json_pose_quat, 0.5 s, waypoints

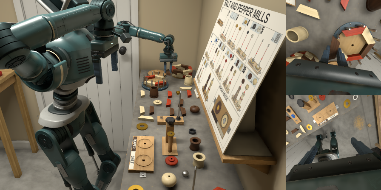R 300 -185 366, 0 0 -100, 0 -100 0, 110. L 355 576 100, 1 1 -100, -94 -34 -1, 23. Base. Camera 646 -853 662, -28 85 -45, 95 31 0
{"right": {"position": [0.300, -0.185, 0.366], "rotation": [0.000, -1.000, 0.000, 0.000], "gripper": 0.110}, "left": {"position": [0.355, 0.576, 0.100], "rotation": [0.005, -0.820, 0.573, 0.000], "gripper": 0.023}, "base": [0.000, 0.000, 0.000]}

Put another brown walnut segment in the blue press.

{"right": {"position": [0.300, -0.184, 0.366]}, "left": {"position": [0.336, 0.557, 0.095], "rotation": [-0.001, -0.791, 0.611, 0.000], "gripper": 0.000}}
